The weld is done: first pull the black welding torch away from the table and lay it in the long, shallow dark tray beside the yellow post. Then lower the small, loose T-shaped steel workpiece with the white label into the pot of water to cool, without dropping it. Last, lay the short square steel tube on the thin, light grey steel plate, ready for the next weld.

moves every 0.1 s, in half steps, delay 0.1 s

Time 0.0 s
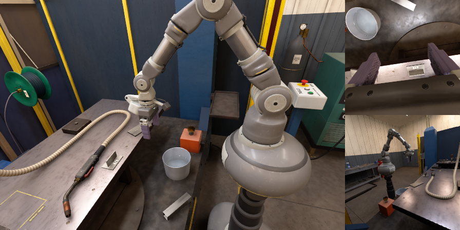C531 R465618407500600500471500404094e524499400

hold
R494496499500502500500
R487494501498508502495
R471488502496516501500
R456482503493524503491
R438474505491532504500
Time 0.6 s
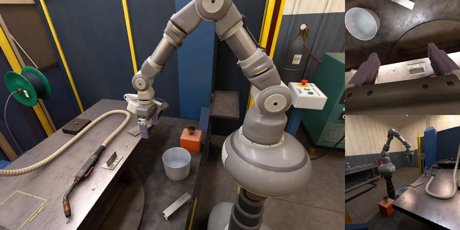C531 R462617408500600498465498406085e523500400

R425472505489538506495
R419470507488544508500
R415472507488544508496
R414474509488546510500
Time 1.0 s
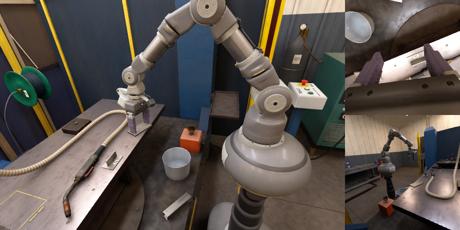C531 R449612409495600493444491417076e519504402

R412476508490544510496
R412480508489546512500
R412482508491544512495
R412486508491546512500
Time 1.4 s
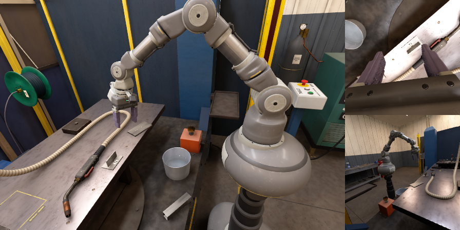C531 R434608410487598488425483437067e513509402

R412488510493544513500
R412492508493546513500
R412494510495546515500
R412498510497546516500
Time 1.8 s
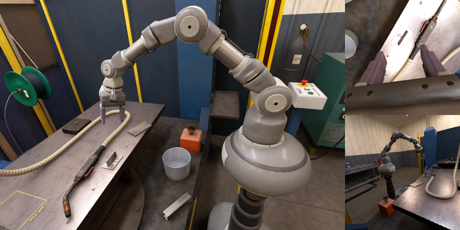C531 R418606412477597489412475460067e507516401

R412502512497544516500
R412508512499544516500
R412512512499546516500
R416516511499544516500
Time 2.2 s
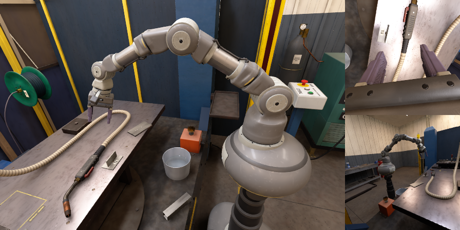C531 R403606415467594495407466486067e500526399

R420520512501542515500
R432520510501534513500
R447518509502528511500
R464512505502518509500
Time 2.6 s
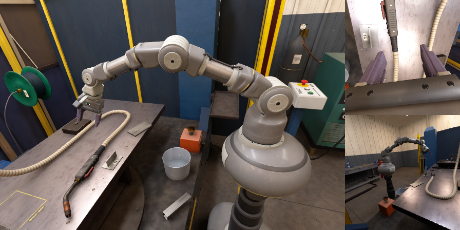C531 R389610417460592503409460509067e493538396

R476508505503514507500
R485506503
hold
hold
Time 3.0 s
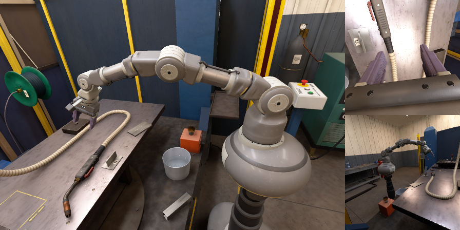C531 R385612417457590508411457516067e491542395

R500498500
hold
hold
R500502500
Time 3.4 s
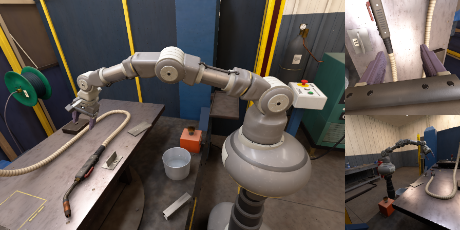C531 R385612417457590508411456515067e491542395

R500510500e500512500
R500524500e500526500
R502540500e500540500
R502552500e500550500
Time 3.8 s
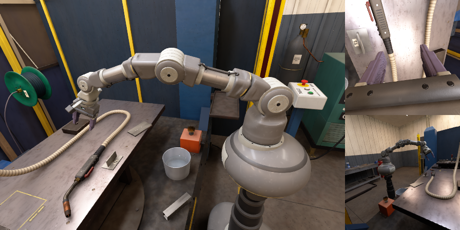C531 R385615418457590508411456515067e491546395

R502562500e500556500
R500562500e500558502
R500560500e498556502
R500552500e500552500
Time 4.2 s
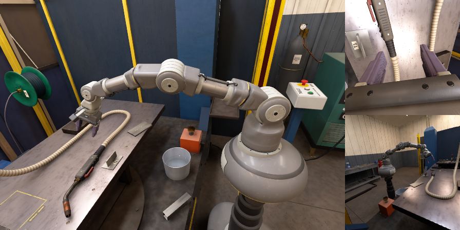C531 R385625418457590508411456515067e491556395

R502550500e500550500
R502550498e500552500
R500550500e500554500
R500550500e500554500
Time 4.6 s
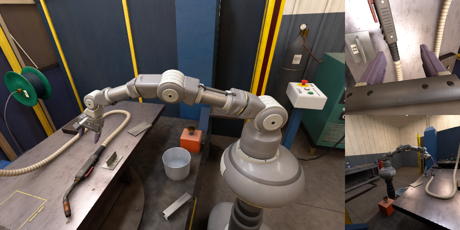C531 R385635417457590508411457515067e491565395

R500552500e500554500
R502554500e500554500
R500554500e500554500
R500550500e500552500
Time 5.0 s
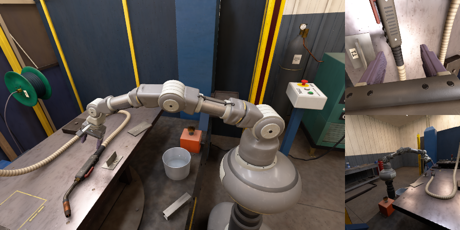C531 R385645418457590508411456515067e491575395

R500548498e500550500
R502548500e500550500
R502542500e502548500
R500530500e502540500
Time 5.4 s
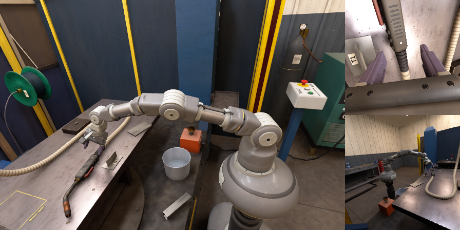C531 R385653418457590508411456515067e491584395

hold
hold
hold
hold
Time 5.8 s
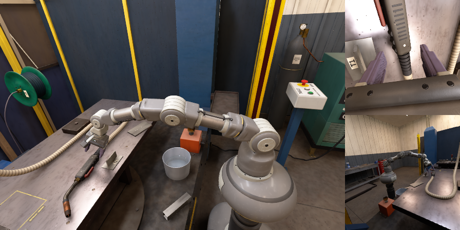C531 R385655417457590508411456515067e491586395

hold
hold
R498510502
R493520503500500502500
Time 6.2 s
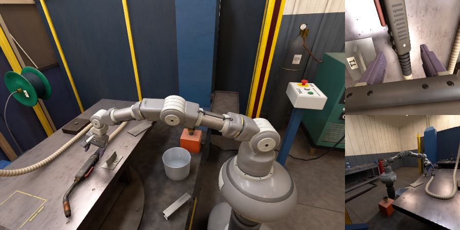C531 R385655417457590508411456515067e491587396

R485538503
R481548504499502504495
R479550504
R481544504500500502493
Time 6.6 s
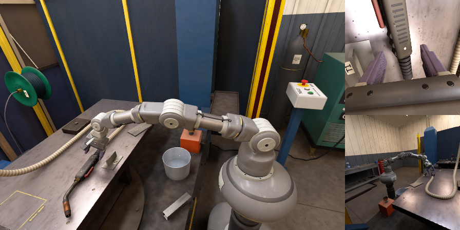C531 R382663418456589508412455516067e489594397

R485534503
R487524501
hold
hold
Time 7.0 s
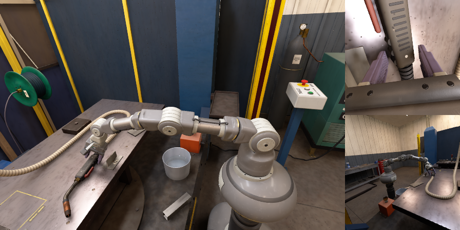C531 R380668418456589508412455516060e488602399

R500500500
R502500500500500500460
R500500500500500500460
R500500500500500500460
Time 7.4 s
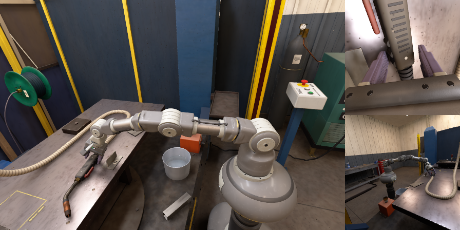C531 R379668419456589508412455516060e488602399

hold
R500500500500500500460
R500500500500500500490
R500500500500500500490
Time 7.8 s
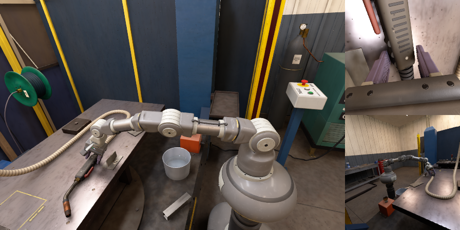C531 R379668419456589508412455516053e488603399

R500500500500500500490
hold
hold
hold
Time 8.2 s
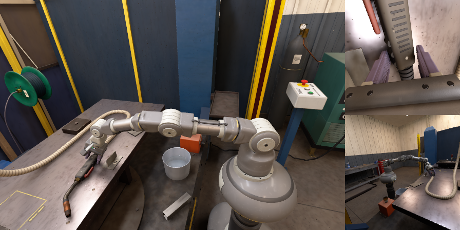C531 R379668419456589508412455516053e488603399

hold
R499500487500498500500
R499500473500494500500
R503500447500486500500
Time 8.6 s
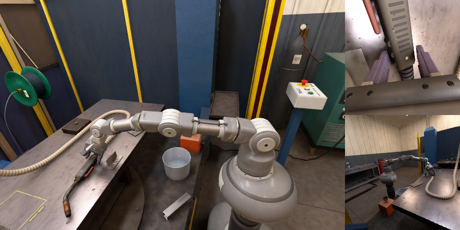C531 R379668418456589507412455515053e488602398

R511498431500480502500
R522498423500476502500
R532498425500474500500
R543500431500474500500
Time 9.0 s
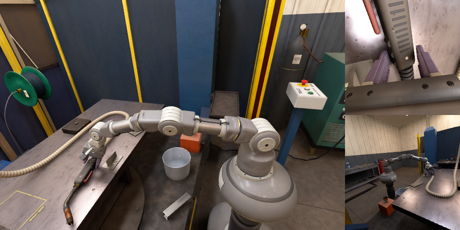C531 R381668408455589503411455507053e489593393

R545500440500476500500
R542498456500480500500
R531500468500484500510
R517500485500490500506
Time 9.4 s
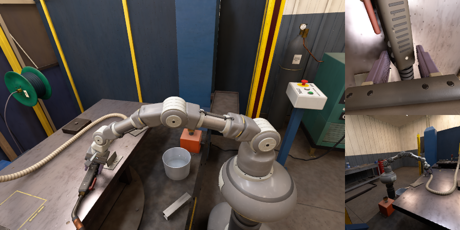C531 R389668398455589498411455495053e493582390

hold
R503500496
hold
R500500500499498496500
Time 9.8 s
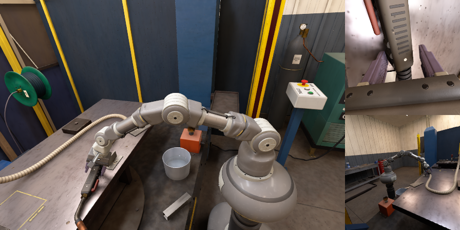C531 R390668397455589497411455493059e493581390

R500500502500500492500
R498504502501500484500
R498508502503500478500
R496510499503500474500
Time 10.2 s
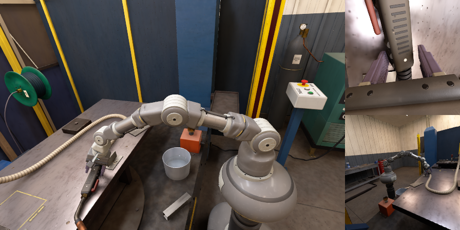C531 R390668397460592497409460493059e491587390

R498510500501500474500
R498508500503500478500
R500508500501500484500
hold
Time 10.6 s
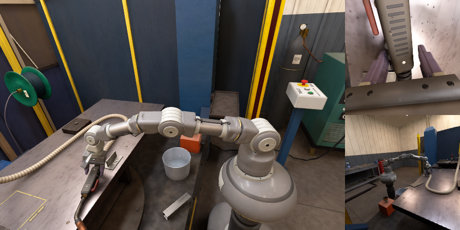C531 R389670397476597498403476492059e487602391

R500502500500500498460
R500502500500500500460
R500500500500500500460
R500500500500500500460
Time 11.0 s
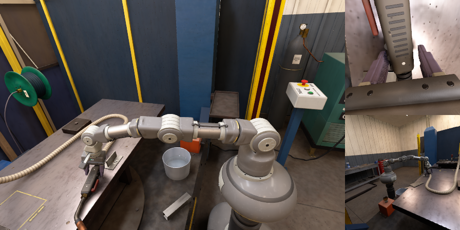C531 R390671397477597498403477492050e487605392

R498500500500498502490
R498500500500498502490
R498500500500498502490
hold
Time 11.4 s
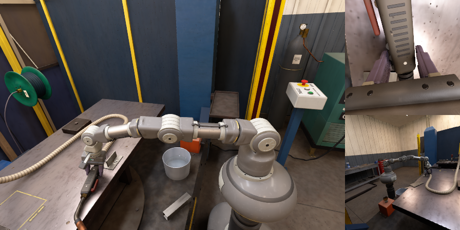C531 R390671397477597498403477493050e487605392

hold
hold
hold
hold
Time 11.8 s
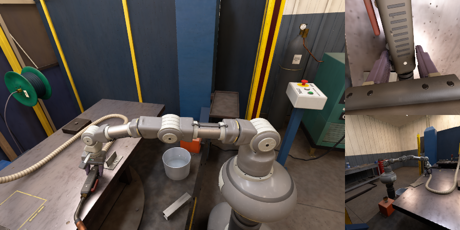C531 R390671397477597498403477493050e487605392

R502488500
R504474499498496500500
R509450498496494499500
R513432499496492499490
